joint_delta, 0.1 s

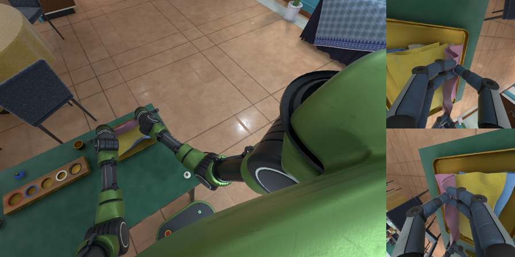R joints -17 14 73 -40 -25 -136, 694 -81 79, 47 0 -88, -88 0 -47, 0, tips 0 -10 143, 12 1 145, -12 0 145. L joints -14 12 75 -35 -24 -142, 693 110 79, 47 0 -88, 88 0 47, 0, tips 0 14 142, 12 0 141, -12 4 144. Torso joints 713. Base. Head -32 60. Camera 91 -35 902, 42 -27 -87, -53 -85 0

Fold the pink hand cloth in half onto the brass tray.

R499498498493502508500t500519489i500484491m500485492 L499497499495502506500t500484493i500506497m500514492 B500500500 E501500
